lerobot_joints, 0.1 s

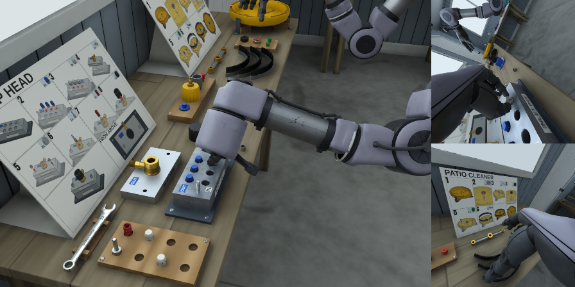R joints 25 -7 123 153 106 -139, 553 -177 1076, 28 18 -94, 62 -78 3, 96, tips 15 -12 123, 26 105 124, 5 106 125, -16 106 122, -40 102 103. L joints 21 38 85 87 -89 -101, 528 368 924, 41 -21 -89, 14 98 -17, 4, tips 15 -32 124, 21 -58 125, 5 -45 63, -12 -43 57, -28 -40 51. Torso joints 569. Base. Camera 339 1052 1474, 21 -78 -59, -97 -26 0
{"right_j1.pos": 25.2, "right_j2.pos": -7.3, "right_j3.pos": 122.8, "right_j4.pos": 152.8, "right_j5.pos": 106.2, "right_j6.pos": -139.4, "right_grip.pos": 100, "right_thumb_x.pos": 15.0, "right_thumb_y.pos": -12.0, "right_thumb_z.pos": 123.1, "right_index_x.pos": 25.9, "right_index_y.pos": 105.4, "right_index_z.pos": 124.4, "right_middle_x.pos": 5.0, "right_middle_y.pos": 106.3, "right_middle_z.pos": 125.3, "right_ring_x.pos": -16.1, "right_ring_y.pos": 106.2, "right_ring_z.pos": 121.7, "right_little_x.pos": -39.7, "right_little_y.pos": 102.0, "right_little_z.pos": 103.2, "left_j1.pos": 20.6, "left_j2.pos": 37.8, "left_j3.pos": 84.8, "left_j4.pos": 86.9, "left_j5.pos": -88.9, "left_j6.pos": -100.8, "left_grip.pos": 4, "left_thumb_x.pos": 15.4, "left_thumb_y.pos": -32.4, "left_thumb_z.pos": 123.8, "left_index_x.pos": 21.4, "left_index_y.pos": -58.1, "left_index_z.pos": 124.9, "left_middle_x.pos": 5.0, "left_middle_y.pos": -44.6, "left_middle_z.pos": 63.0, "left_ring_x.pos": -11.8, "left_ring_y.pos": -43.1, "left_ring_z.pos": 56.7, "left_little_x.pos": -27.7, "left_little_y.pos": -40.1, "left_little_z.pos": 51.0, "t1.pos": 569.3, "forward.pos": 0.0, "left.pos": 0.0, "turn_left.pos": 0.0}

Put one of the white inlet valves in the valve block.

{"right_j1.pos": 25.2, "right_j2.pos": -7.3, "right_j3.pos": 122.9, "right_j4.pos": 152.8, "right_j5.pos": 106.2, "right_j6.pos": -139.4, "right_grip.pos": 100, "right_thumb_x.pos": 15.0, "right_thumb_y.pos": -12.0, "right_thumb_z.pos": 123.1, "right_index_x.pos": 25.9, "right_index_y.pos": 105.4, "right_index_z.pos": 124.4, "right_middle_x.pos": 5.0, "right_middle_y.pos": 106.3, "right_middle_z.pos": 125.3, "right_ring_x.pos": -16.1, "right_ring_y.pos": 106.2, "right_ring_z.pos": 121.8, "right_little_x.pos": -39.7, "right_little_y.pos": 102.0, "right_little_z.pos": 103.2, "left_j1.pos": 20.6, "left_j2.pos": 37.6, "left_j3.pos": 84.5, "left_j4.pos": 86.7, "left_j5.pos": -88.9, "left_j6.pos": -101.1, "left_grip.pos": 0, "left_thumb_x.pos": 17.3, "left_thumb_y.pos": -39.1, "left_thumb_z.pos": 121.9, "left_index_x.pos": 20.4, "left_index_y.pos": -51.4, "left_index_z.pos": 123.1, "left_middle_x.pos": 5.0, "left_middle_y.pos": -44.7, "left_middle_z.pos": 63.0, "left_ring_x.pos": -11.6, "left_ring_y.pos": -42.7, "left_ring_z.pos": 55.9, "left_little_x.pos": -27.4, "left_little_y.pos": -39.6, "left_little_z.pos": 51.1, "t1.pos": 569.3, "forward.pos": 0.1, "left.pos": 0.2, "turn_left.pos": 0.0}
